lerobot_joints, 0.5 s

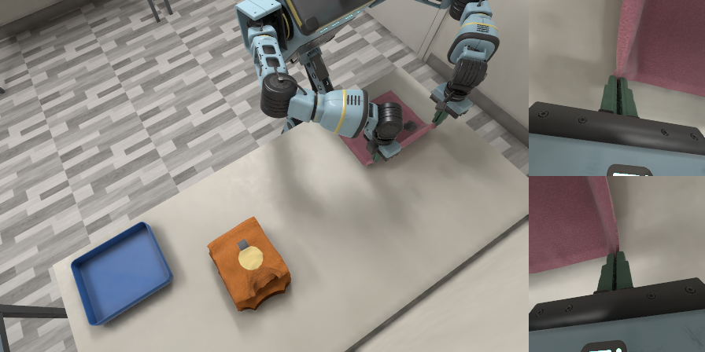R joints 136 29 -106 81 -78 77 -37, 613 -162 79, 7 6 -100, 100 -7 6, 2. L joints 130 21 -96 75 95 -83 -40, 622 104 80, 7 -6 -100, -100 5 -8, 4. Torso joints 308. Base. Camera 861 -688 999, -39 18 -90, 54 84 -7
{"right_j1.pos": 136.3, "right_j2.pos": 29.0, "right_j3.pos": -106.1, "right_j4.pos": 81.1, "right_j5.pos": -77.9, "right_j6.pos": 77.1, "right_j7.pos": -36.5, "right_grip.pos": 2, "left_j1.pos": 129.6, "left_j2.pos": 21.4, "left_j3.pos": -95.5, "left_j4.pos": 75.2, "left_j5.pos": 95.1, "left_j6.pos": -82.9, "left_j7.pos": -39.6, "left_grip.pos": 3, "t1.pos": 307.6, "forward.pos": 0.0, "left.pos": 0.0, "turn_left.pos": 0.0}

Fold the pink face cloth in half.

{"right_j1.pos": 142.3, "right_j2.pos": 35.1, "right_j3.pos": -105.7, "right_j4.pos": 97.6, "right_j5.pos": -81.6, "right_j6.pos": 76.8, "right_j7.pos": -25.8, "right_grip.pos": 5, "left_j1.pos": 135.0, "left_j2.pos": 28.2, "left_j3.pos": -96.1, "left_j4.pos": 92.6, "left_j5.pos": 93.3, "left_j6.pos": -81.4, "left_j7.pos": -28.8, "left_grip.pos": 2, "t1.pos": 304.8, "forward.pos": 0.0, "left.pos": -0.1, "turn_left.pos": 0.0}
